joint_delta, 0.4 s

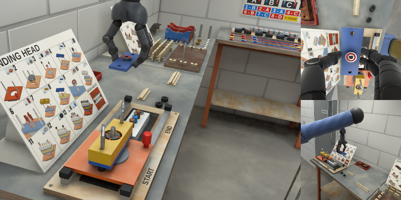R joints 122 41 -121 114 -73 18 -16, 708 -241 222, 1 0 -100, -100 8 -1, 50, tips 0 -37 176, 15 36 178, -15 36 178. Torso joints 710. Base. Camera 494 626 521, 13 -89 -44, -98 -19 10

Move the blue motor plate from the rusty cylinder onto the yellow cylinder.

R473404551513522506622485t500517496i500486497m500486497 T502
